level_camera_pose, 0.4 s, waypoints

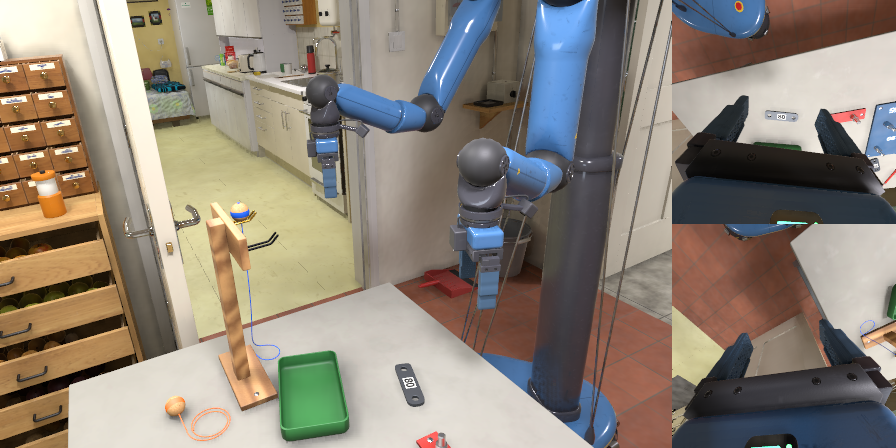R -42 393 1144, 0 100 0, 6 0 -100, 94. L 215 459 752, 0 100 0, 6 0 -100, 94. Base. Camera 652, -3 40 92, 100 7 0
R490598536500600500506500400094 L554615438500600500506500400094 B500500500

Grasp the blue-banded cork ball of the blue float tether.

B517506500
